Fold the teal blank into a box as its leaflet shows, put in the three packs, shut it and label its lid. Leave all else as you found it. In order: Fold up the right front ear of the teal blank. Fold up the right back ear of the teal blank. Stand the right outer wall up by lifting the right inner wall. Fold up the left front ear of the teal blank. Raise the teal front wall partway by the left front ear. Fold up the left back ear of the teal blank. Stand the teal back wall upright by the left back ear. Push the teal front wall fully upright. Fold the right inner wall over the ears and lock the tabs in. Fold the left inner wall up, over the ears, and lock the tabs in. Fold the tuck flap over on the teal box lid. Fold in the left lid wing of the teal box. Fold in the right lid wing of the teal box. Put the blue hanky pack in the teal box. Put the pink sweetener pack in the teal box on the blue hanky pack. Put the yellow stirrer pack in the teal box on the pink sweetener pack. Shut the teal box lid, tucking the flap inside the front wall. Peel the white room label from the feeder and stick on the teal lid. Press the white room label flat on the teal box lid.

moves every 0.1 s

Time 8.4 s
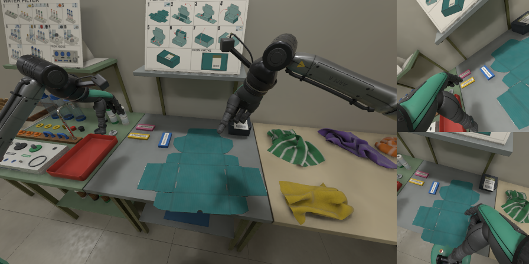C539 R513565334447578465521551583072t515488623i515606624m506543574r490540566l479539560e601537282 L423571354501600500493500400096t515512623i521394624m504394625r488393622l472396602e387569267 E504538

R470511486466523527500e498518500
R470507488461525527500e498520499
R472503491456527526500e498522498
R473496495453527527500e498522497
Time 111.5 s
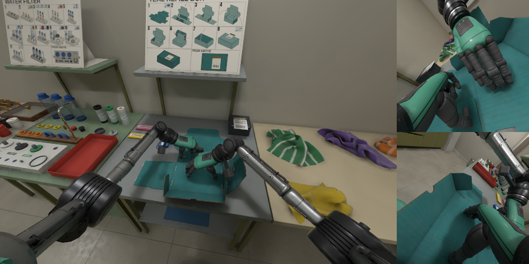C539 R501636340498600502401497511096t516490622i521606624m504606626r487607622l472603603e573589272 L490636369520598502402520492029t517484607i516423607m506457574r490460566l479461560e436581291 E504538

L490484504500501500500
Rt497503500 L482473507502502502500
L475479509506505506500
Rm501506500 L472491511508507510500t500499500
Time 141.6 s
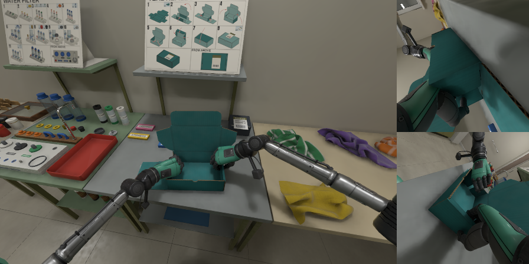C539 R523631347501597526400500503006t516539620i521558623m504561623r487565621l473567609e597571272 L471626355500534594400500500000t518464607i519450608m507455562r490457556l478458551e406598239 E504538

R500495500t502517494i499491497m500495499r500495500l500495500
R501495501t502518493i500489496m500495499r500496500l500496500
R501496501i500488496r500497500l500497500
Rt502518493i499486496m500493499r500496500l500497500
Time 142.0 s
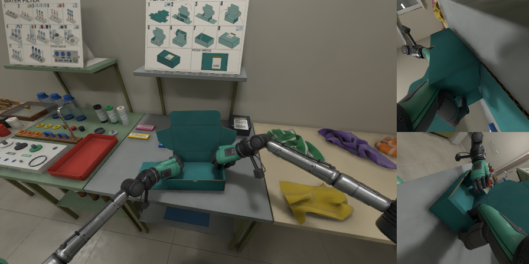C539 R524630347500597526400500502004t516540621i521559623m504560623r487560622l473561609e598571272 L471626355500534594400501500000t518464607i519450608m507455562r490457556l478458551e407598239 E504538

Rm500493498r501495498
R501499501t502520492i499485495m500492497l500497500
Rt502522491i500485494m501492497r501495498l500497500
Rm501491497r500497499l500497499
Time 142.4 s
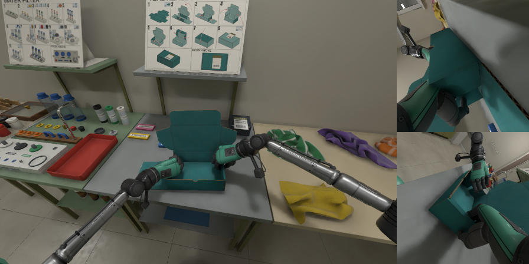C539 R524629347500597526400500502004t515539622i521557625m504558624r488558621l472559610e598571272 L471626355500534594400500500000t518464607i519450608m507455562r490457556l478458551e407598239 E504538

R501500502501500500500
R498504501507500500500t501520492i499486495
R496507500514500500500t501519492i499487495m500493496
R495508499518500500500t501519492i499489495l501499500
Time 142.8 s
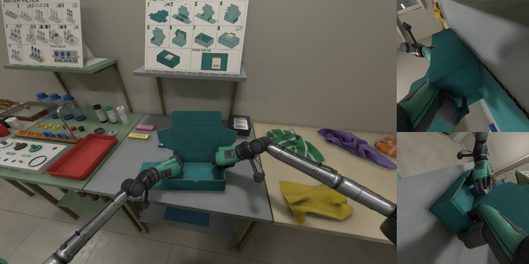C539 R523631347501593536400500502004t515538623i521556624m504557624r488557621l472557609e599572270 L471626355500534594400500500000t518464607i519450608m507455562r490457556l478458551e407598238 E504538

R496506498519500500500i499490496r500499500l501500500
R497506497519500500500t501519492i500491496m500495497
R498507497519500499500i500492497
R498507497518500499500
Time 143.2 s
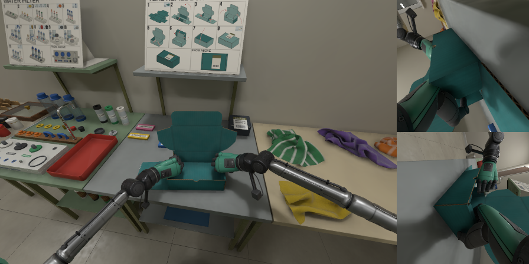C539 R523632348501580560400500502004t514537623i521555624m504556623r488557621l473557609e603574263 L471626355500534594400500499000t518464607i519450608m507455562r490457556l478458551e407598239 E504538

R498507497516500500500
R498507498510499500500i499493498l499500500
R498507499504499500500
R498507499r500498499
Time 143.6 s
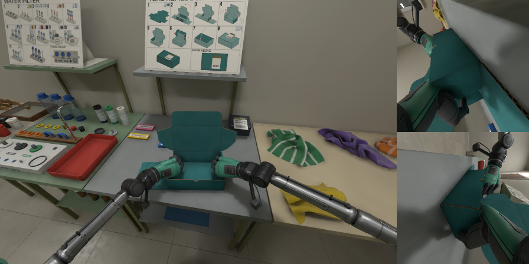C539 R522632348501570572400500502004t513536623i521555624m504556623r488557621l473557609e604577258 L471626355499535594400500499000t518464607i519450608m507455562r490457556l478458551e407599239 E504538

Rt503520493
hold
hold
R498508499503499500500t504518493i500495498
R498510499506499500500t504517494i500496498r500499500
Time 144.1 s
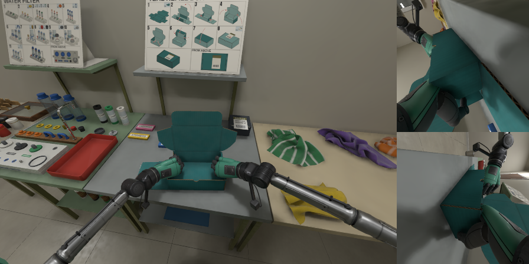C539 R522632348501569573400500502005t514536624i521555624m504555623r488556621l473557609e604577258 L471626355499535594400500499000t518464607i519450608m507455562r490457556l478458551e407599239 E504538

R498511498507500500500t503515495i500497499m500497499
R499512498507500499500t503516494i500495498m500499500
R499513498506499499500i500496498
Rt503515495
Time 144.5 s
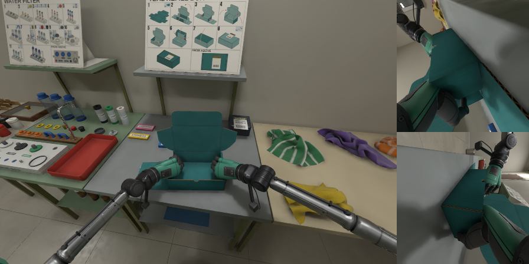C539 R522632348502566575400500503006t514535624i521554624m504555623r487556621l473557609e603579256 L471626355499535594400500499000t518464607i519450608m507455562r490457556l478458551e407599239 E504538

Rm500499500
Ri500497499r500499500
Rt502515495
R500514498506499500500
R500515498508499500500
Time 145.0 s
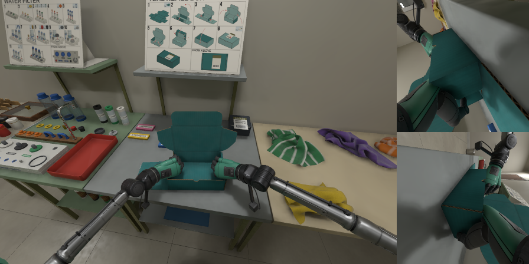C539 R522632348502565576400500503006t514534624i521555624m504555624r487556621l473557609e603580256 L471626355499535594400500499000t518464607i519450608m507455562r490457556l478458551e407599239 E504538

R500517498509498500500r500499500
R500517498509498500500t502515495
Lt500482487
R501518498r500499500
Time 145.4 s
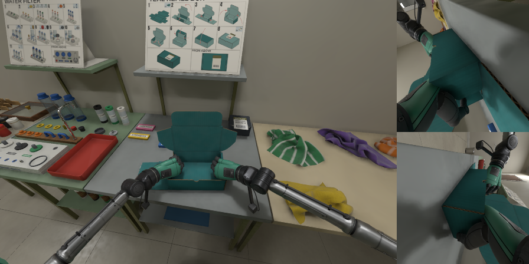C539 R522632348502563578400500503006t514533624i521554623m504555624r487555621l473557609e603581255 L471626355499535594400500499000t518464607i519450608m507455562r490457556l478458551e408599239 E504538

hold
Rr500498499
R501517498t502512497i500498500
R501515498t501504499i500499500r500499500
R501513499506498500500t500499500i500501500m500501500r500501500
R501509499504498500500i500502500m500502500r500502500l500502500
R502505500501499500500t500499499i500503500m500503500r500503500l500503500
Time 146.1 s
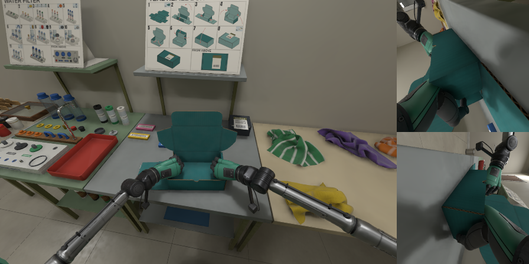C539 R522632347502564577400500502010t514530624i521554624m504556624r487555621l473558609e603580255 L471626355499535594400500499000t517464607i519450608m507455562r490457556l478458551e408599238 E504538

R502501501497499500500t501499499i500503500m500503500r500504500l500503500
R502497501494499501500t501496500i500507501m500507501r500508500l500507500
R501493502492499501500t501490500i500514501m500513501r501511500l500510501
R499493502491500500500t501492500i500513501m500512501r501509500l500510501
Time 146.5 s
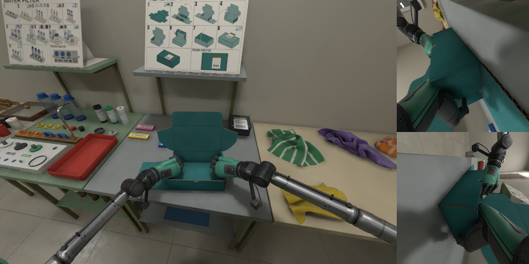C539 R522631347501570571400500502018t514528624i521560624m504561624r487561621l473563609e604576259 L471626355499535594400500499000t517464607i519450608m507455562r490457556l478458551e408599238 E504538

R499495502494500500500t500495500m500508501r500509500l500509500
Ri500504501
hold
hold
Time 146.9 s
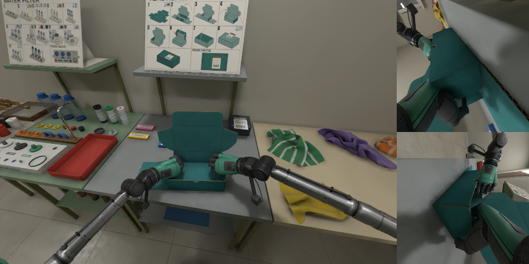C539 R522630347501575566400500502036t515521624i521572626m504572625r487572621l473574609e604574261 L471626355500535594400500500000t517464607i519450608m507455562r490457556l478458551e407599238 E504538

hold
hold
R500478502492500500500t500495501i500505500m500506500r500506500l500506500 L502502500t500490494i502508495
R499455502485500501500t500489501i500511500m500512500r500512500l500511500 L502501500t500501500i500501500
R494449500482500501500 L501500500i500499500
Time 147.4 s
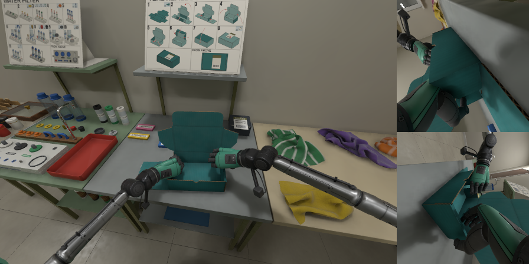C539 R522621347501581558400500502047t514516625i521577626m504578625r487578621l473581609e605570264 L471626355500535594400500500000t518464607i519450608m507455562r490457556l478458551e407599238 E504538

R487459496481500500500 L500497500502501500500t500502500i500498501
R476475490481500500500 L495484498495501500500t500502500i500497501
R467491486481501500500 L489472497488502500500t500503500i500497501
R466506485483501500500 L484472495483503499500t500507501i498489499m500501504r500502503l500501503
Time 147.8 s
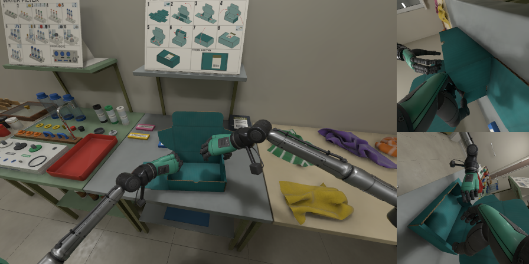C539 R513610342501594533400500502058t515510625i521583626m504584625r487584621l473585609e599566274 L469620354502543590400500502001t518467607i519447609m507455563r490457556l478458551e406598238 E504538

R471518488487500501500 L481478495482502497500t499510501i498485499m500502507r500503504e485489511
R483534493492500501500 L479485495482502495500t499514500i498482499m500502507r500500505l501502506e485489510
R494547497e491514498 L478490494482502495500t498513501i498485499m500501507r500501504l500501504
R500550500 L478492495482502495500t499508500r500500502l500500503
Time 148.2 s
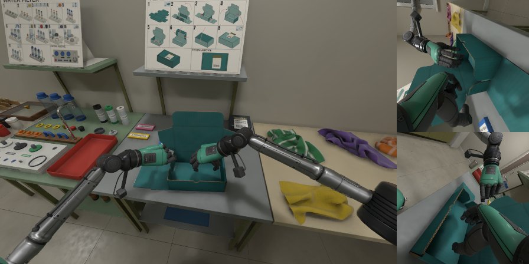C539 R505620339500598521400500503059t515510625i521583626m504584625r487584621l473585609e592571277 L462614351507562578400506504021t517480607i517430608m507457570r490459561l478460556e399593243 E504538

R501545500 L478493495482502494500t499502499r500500502l500500502
R501531500 L477495496482502494500m500499502r500500502
R500516500 L477499496482502494500t500499499r500501503
R502513500 L478502498482502495500r500500502l501500501
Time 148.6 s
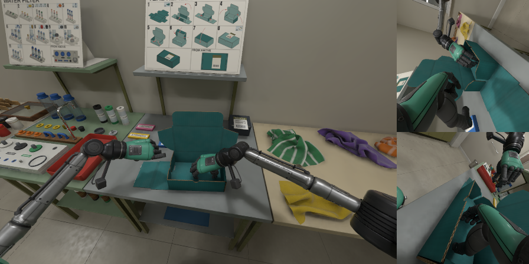C539 R504635339499598521400499502058t514510625i521581625m504584625r487584621l473585609e590575275 L453612349515580559401516504029t516484607i516423607m507456574r490459564l478461558e394588248 E504538

R502514501t501501499i500503500 L479507500481502497500r500500502
R502514501 L480512502481503499500
Rt502502500i500504501 L480517503481504500500l500500501
Ri500505501 L480521504481504501500
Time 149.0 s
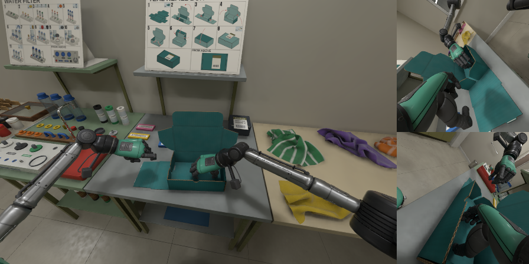C539 R504635339499598522400498502059t514508624i521581625m504584625r487584621l473585609e589575276 L443617347521593531402521503029t516483607i516423607m507456574r490460566l479461559e393584256 E504538

Rt503503500 L482524504481504501500
Rt503503500i501506501 L484526505481503501500
L486527505483503501500
R502514501t503504501i501507501 L490532504489503501500
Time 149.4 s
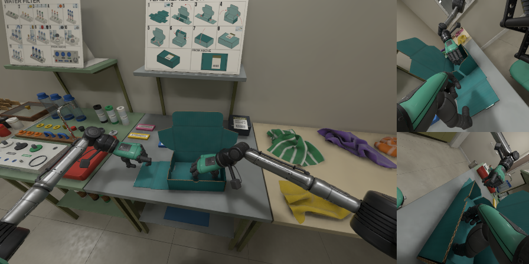C539 R504635339498598522400498502059t514509624i521581625m504584625r487584621l473585609e589575276 L436628347522598504402521503029t516483607i516423607m507456574r490460566l479461560e398582268 E504538

Rt503504501 L493535503495501501500
Rt503504501i501507501 L496527502
Ri500508501 L499516502
Rt504504500
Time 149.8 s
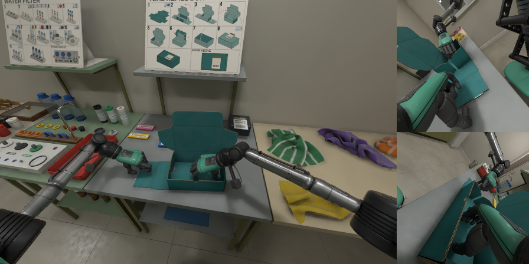C539 R504635339499598522400498502058t514510625i521581626m504584625r487584621l473585609e589575276 L434638347521598500402521503029t516483607i516423607m507456574r490460566l479461560e402583271 E504538

hold
Ri501509500
hold
hold
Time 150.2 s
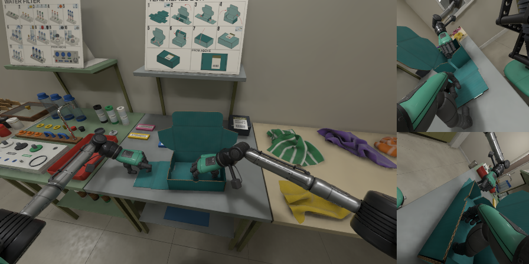C539 R504635339498598522400498502058t514510624i521582626m504584625r487584621l473585609e589575276 L434638347520598500402520503029t516483607i516423607m507456574r490460566l479461560e402583271 E504538

Ri501509500 L503504502500501503500
Rt505503501 L507503503500501507500
L508503503500500508500
Ri500510500 L507503502500500507500
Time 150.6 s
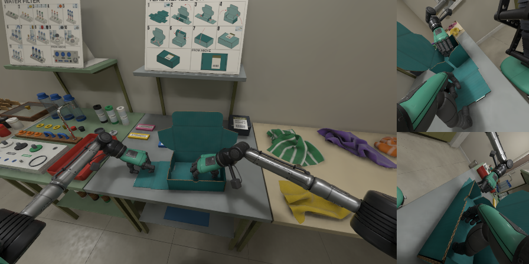C539 R504635339499598522400498502058t515511625i521582626m504584625r487584621l473585609e589575276 L436639347512599500401512503029t516483607i516423607m507456574r490460566l479461560e402583271 E504538

L504502501500500505500
L503501502
Rt505503500 L502498502499500501500
L501494502499500499500
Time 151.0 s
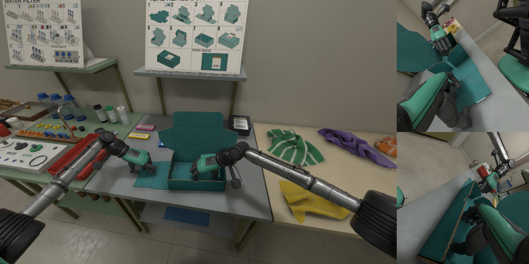C539 R505635339499598522400499502060t515510625i521585626m504584625r487584621l473585609e590575276 L437638347507600500400507504030t516484607i516423607m507456574r490460566l479461560e402583271 E504538

Rt502503500i500501500m500499500 L500491502500500496500t501498499
Rt501507500i500494500m500498500 L500491502500500493500
Rt501510500i500492500m500497500 L500494502
L500498501499500497500t500498499
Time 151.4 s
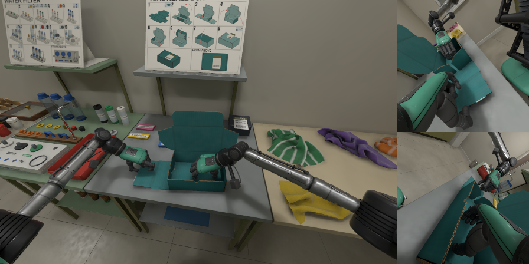C539 R504635339499598522400499503060t514508625i520585625m504581625r487584621l473585609e590575276 L437635347513599500401513504029t516483607i516423607m507456574r490460566l479461560e401583271 E504538

L499500502
Rt501510499 L497501502
Rt501509500 L494501502
Ri501494500 L492502502500500498500t500501500
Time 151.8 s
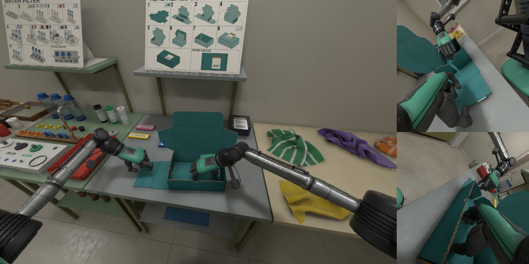C539 R504635339499598522400498503057t513511624i520585625m504581625r487584621l473585609e589575276 L435635347515599500401515503027t516482606i516423607m507456574r490460566l479461560e401583271 E504538

Rt502506500i501495500m500501500 L494507502500500496500
Rt502503500i501496500 L497512502499500494500
Rt502501500m500502500 L503510502
Ri501497500 L507504502t500501500
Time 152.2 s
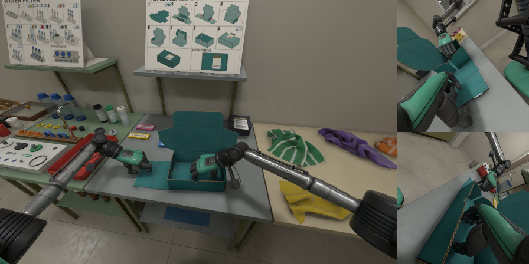C539 R504635339499598522400498503056t513513624i520584625m504582625r487584621l473585609e589575276 L435638347521598499402521503028t516482606i516423607m507456574r490460566l479461560e403583271 E504538

Rt502500501i501498501 L508501501500500499500
Rt502499501 L507499501500500497500
L505495502500500493500
L504491502499501488500
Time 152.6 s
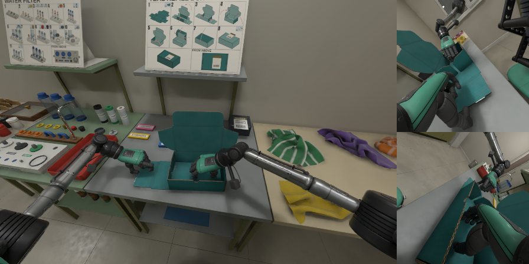C539 R504635339499598522400498503056t513512624i520584625m504583625r487584621l473585609e590575276 L437636347528596500404528503030t516484607i516423607m507456574r490460566l479461560e403584271 E504538

Rt502499500i501499500 L504486502499501484500t499499500
Rt502499500 L505483502499500482500
L506481501499500482500
L508479501499500483500t499498499
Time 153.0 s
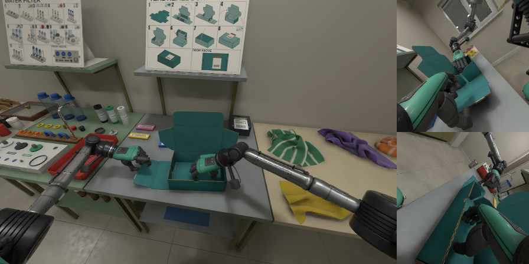C539 R504635339499598522400498503056t513512624i520584625m504583625r487584621l473585609e590575276 L439628347551586499414551503030t516485607i516423607m507456574r490460566l479461560e405584273 E504538

L512477501499501486500t500497499
L516475501499501489500
L521474501
L525473501
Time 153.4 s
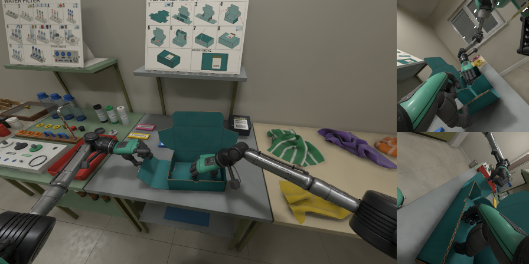C539 R504635339499598522400498503056t513513624i520584625m504583625r487584621l473585609e589575276 L446616347561579498421561503028t516482606i516423607m507456574r490460566l479461560e406586272 E504538

L530475501e499503494
L534477501
L538480500500500500500
L542484500500499501500t499500500
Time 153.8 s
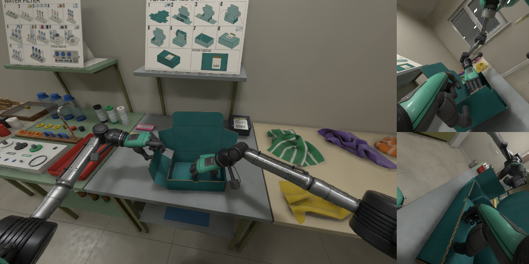C539 R504635339499598522400498503056t513513624i520584625m504583625r487584621l473585609e589575276 L461607346561580498421561503027t516482606i516423607m507456574r490460566l479461560e407587270 E504538

L544491500500499502500t500501500
L538497501500500502500t500501500
L504502502500500504500
L467507503500500506500
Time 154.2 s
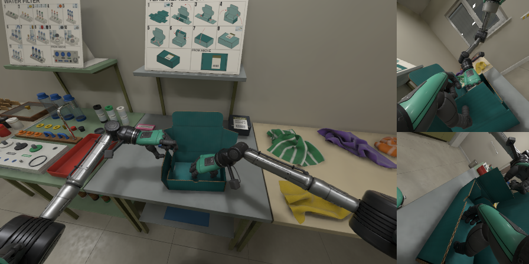C539 R504635339499598522400498503056t513513624i520585625m504583625r487584621l473585609e589575276 L468606346556583498417556503028t516483606i516423607m507456575r490460566l479461560e409589271 E504538

L447507503500499507500t500501500
L445505502501499508500
L446502502502499509500
L447500501502499509500
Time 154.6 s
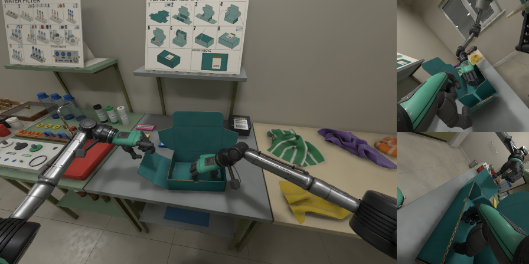C539 R504635339499598522400498503056t513513624i520584625m504583625r487584621l473585609e590575276 L447607346547588501412547503029t516483607i516423607m507456575r490460566l479461560e401584269 E504538

L447499501502499509500
L447501501502500509500
L447500501502500509500e482481498
L451500501502499508500
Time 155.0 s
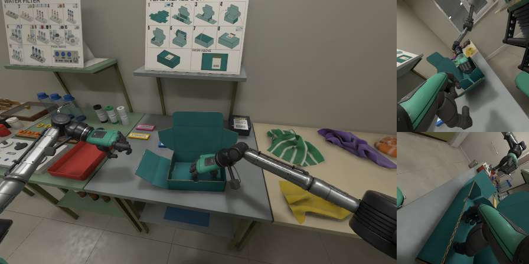C539 R504635339499598522400498503056t513513624i520584625m504583625r487584621l473585609e589576276 L421607345534594505406534504029t516483607i516423607m507456575r490460566l479461560e393577267 E504538

L469500501501499505500
hold
hold
hold
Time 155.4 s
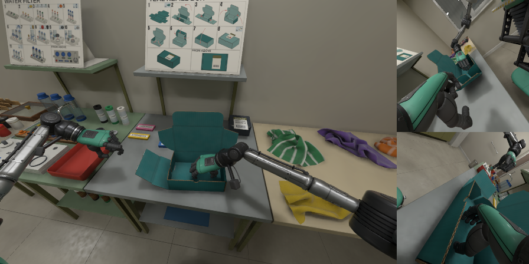C539 R504635339499598522400498503056t513513624i520584625m504583625r487584621l473585609e589575276 L415607345532595506405531503029t516483607i516423607m507456575r490460566l479461560e391575267 E504538

hold
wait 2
L501501503
hold
hold
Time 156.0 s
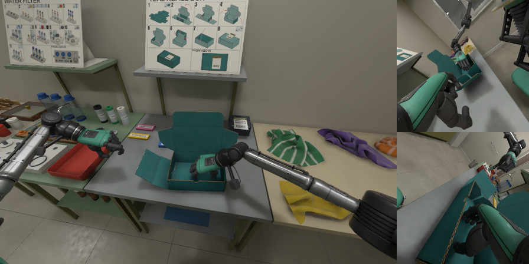C539 R504635339499598522400498503056t513513624i520584625m504583625r487584621l473585609e589575276 L416607345532595506405531503029t516483607i516423607m507456575r490460566l479461560e391575267 E504538

hold
Lt500500501i500499502
Lt501504508i500493510m499500511r500500503l500501501
Lt503513515i501482516m498486534r499499525l502503513
Lt499523515i503476513m498463546r496474550l499491538
Lt498523508i504484507m499443536r496440549l493458546
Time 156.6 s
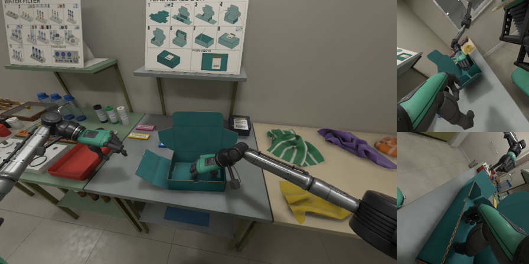C539 R504635339499598522400498503056t513513624i520584625m504583625r487584621l473585609e589575276 L416607345532595506405531503059t518497622i517403624m505443610r489457595l480464578e391575267 E504538

Lt498514502i504494502m500459517r498440527l491438528
Lt499506499i503497500m500477502r501466506l495448504
Lt500503499m500489499r501486498l499473493
Lr500492498l500490495
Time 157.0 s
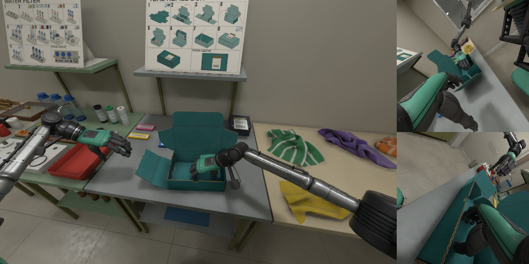C539 R504635339499598522400498503056t513513624i520584625m504583625r487584621l473585609e589575276 L416607345532595506405531503096t515511623i521395625m504398626r487399623l472400604e391575267 E504538

hold
hold
L504517506504499496500t499493502i500502501m500502500r500503500l501502501
L507534510508497492500t499487502i500508501m500508500r500509500l501507504
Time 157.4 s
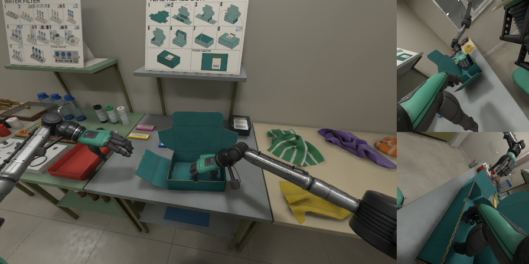C539 R504635339499598522400498503056t513513624i520584625m504583625r487584621l473585609e589575276 L416609346533594508406533504096t515511623i521395625m504395625r487394621l472396603e391576267 E504538

L508542511509496490500t500484501i500511501m500512500r500513500l501508504
L509538511509496490500i500512500m500512500r500513500l500507504
L519523508507497490500t500491500i500511500m500512500r500513500l500508503
L529507505504498489500t500489500i500511500m500512500r500513500l500510503
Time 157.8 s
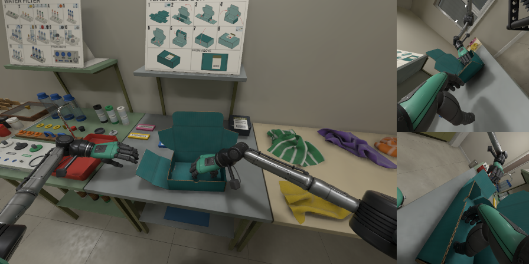C539 R504635339499598522400498503056t513513624i520584625m504583625r487584621l473585609e589575276 L422624350546586522412547504070t515495625i521410626m504410625r487411621l473408608e398583266 E504538

L534496503502499487500t500487500i500511500m500512500r500512500l500512501
L535492502500500485500t500489500i500511500m500512500r500512500l500508499
L540492503499500486500t500491500i500511500m500511500r500505500l500506498
L546495503499500488500t500495499i500504499m500502499r500504500l499505499e516513496
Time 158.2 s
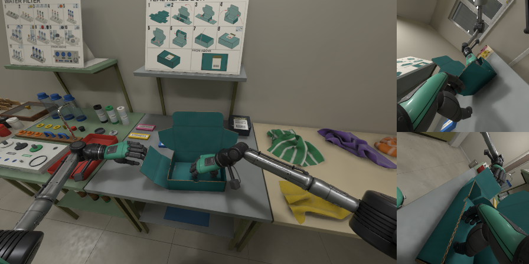C539 R504635339499598522400498503056t513513624i520584625m504583625r487584621l473585609e589575276 L438620351562575523423564503041t515481625i521425626m504425625r487425621l473421609e404589265 E504538

L548497502500500493500t501483496i499509498m500505499r500503500l499505500
L544498500t502473492i499514497m500508498
L535498500t502479494i500512498m500507499
L525499501t499513503i501495501m500498501
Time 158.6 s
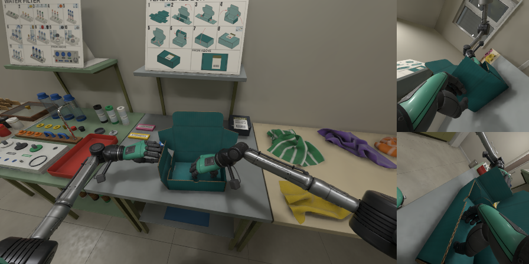C539 R504635339499598522400498503056t513513624i520584625m504583625r487584621l473585609e589575276 L456619350567571523427568504006t517457618i520438623m504434623r487428621l472426609e410594262 E504538

L520500501t498521506m499494502
L519500501i500492502m499493502
L521500501i500495501m500498501
L523501501500500501500i500494502
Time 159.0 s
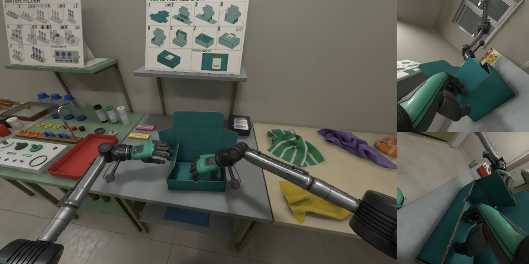C539 R504635339499598522400498503056t513512624i520584625m504583625r487584621l473585609e590575276 L464618350567571524427568503030t515477624i521437623m504428625r487428621l472426609e412595262 E504538

L522503501500500506500i500489503m500501500
L517506501500500513500i501485504
L512508501500500518500i501485503
L507507502501499519500i501492501
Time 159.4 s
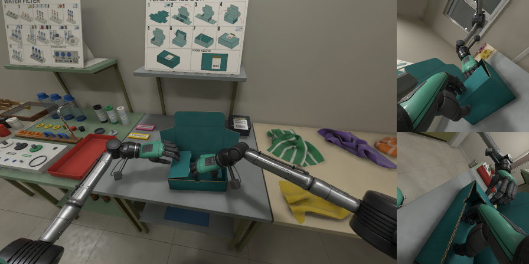C539 R504635339499598522400498503058t512510624i520581624m504583625r487584621l473585609e589575276 L470619350555580524417556504036t515478624i521425626m504429625r487428621l472426609e411595262 E504538

L504506502501499519500
L504507502500500519500i500502500
L504508502500500519500i500506499
L505509502501500519500i500506499
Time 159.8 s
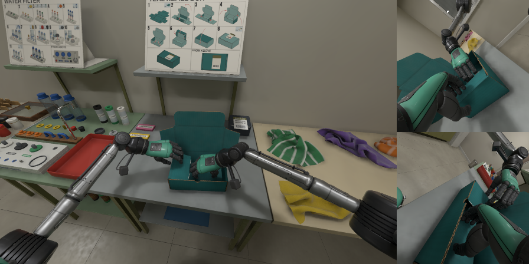C539 R504635339499598522400498503058t512509624i520581624m504583625r487584621l473585609e589575276 L471622350531592525405531504036t515478624i521424626m504429625r487428621l472426609e408592264 E504538

L504510502501500519500i500505499m501500500
L503512502500500518500
L502514503500500515500i500503500
L501515503500500511500i500503500
